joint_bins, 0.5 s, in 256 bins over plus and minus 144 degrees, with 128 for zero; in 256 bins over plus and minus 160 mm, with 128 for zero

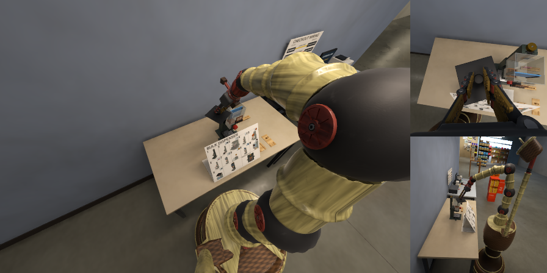R joints 16 -3 8 116 28 39 124, 561 -65 1185, 43 18 -88, 37 -93 -1, 24. Torso joints 240. Base. Camera 44 170 1722, 56 -17 -81, -29 -96 0

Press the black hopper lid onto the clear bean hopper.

133 137 127 118 121 126 143 0 128 128 128 128
